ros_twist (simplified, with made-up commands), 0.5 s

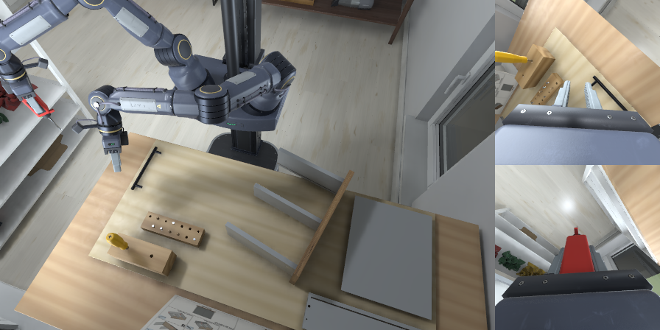R 438 -548 251, 9 -8 -99, 61 79 -1, 42. L 535 -204 178, 47 6 -88, -69 -59 -41, 28. Base. Camera 854 364 988, -48 -17 -86, -31 95 -2

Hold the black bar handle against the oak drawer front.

right_twist: {linear: {x: 0.000, y: 0.000, z: 0.000}, angular: {x: 0.00, y: 0.00, z: 0.00}}
right_gripper: {position: 0.032}
left_twist: {linear: {x: -0.007, y: -0.020, z: -0.021}, angular: {x: 0.19, y: 0.13, z: -0.65}}
left_gripper: {position: 0.028}
cmd_vel: {linear: {x: 0.000, y: 0.000}, angular: {z: 0.000}}
